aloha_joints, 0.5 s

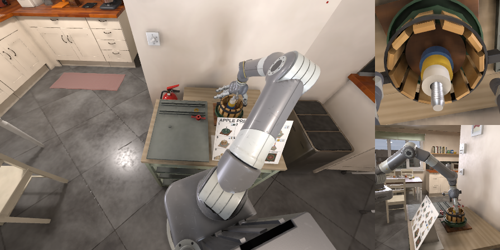R joints 59 51 30 83 -44 51 -84, 595 -426 178, 16 -8 -98, 63 78 4, 152, tips 0 -90 177, 30 124 158, 0 87 179, -30 124 157. Torso joints 828. Base. Camera 8 132 907, 55 -20 -81, -34 -94 0
[1.033, 0.883, 0.530, 1.453, -0.764, 0.891, -1.465, 1.00, 0.000, -0.090, 0.177, 0.030, 0.124, 0.158, 0.000, 0.087, 0.179, -0.030, 0.124, 0.157, 0.828, 0.000, 0.000, 0.000]

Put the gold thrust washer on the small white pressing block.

[1.051, 0.826, 0.577, 1.442, -0.776, 0.986, -1.509, 0.98, 0.000, -0.089, 0.177, 0.030, 0.125, 0.157, 0.000, 0.086, 0.180, -0.030, 0.124, 0.158, 0.829, 0.000, 0.000, 0.000]
